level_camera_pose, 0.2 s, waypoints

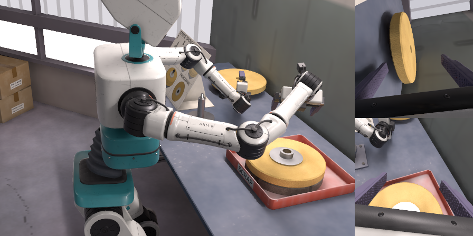R 447 686 1392, 9 71 70, 99 0 -12, 128. L 336 817 1895, 12 10 99, 1 -99 10, 128. Base. Camera 913, 2 47 88, 100 -4 0
R612671598509571570599500488128 L584704724512510599501401510128 B500500500

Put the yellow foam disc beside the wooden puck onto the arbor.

L585706730512510599501401510128
